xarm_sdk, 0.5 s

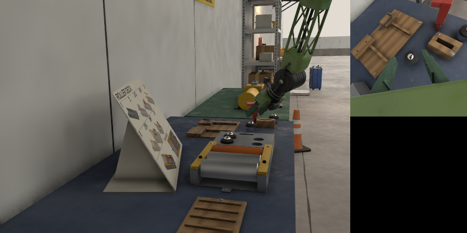R 986 -216 81, 74 -5 -67, -7 -100 -1, 61. Base. Camera 4 896 384, 79 -57 -21, -59 -81 -3
arm.set_servo_cartesian([986.1, -216.4, 80.6, -179.5, -48.0, -4.2])
arm.set_gripper_position(497)
base.move(0.0, 0.0, 0.0)

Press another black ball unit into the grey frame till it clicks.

arm.set_servo_cartesian([995.4, -217.5, 73.4, -179.5, -48.0, -4.2])
base.move(-0.1, 0.0, 0.0)
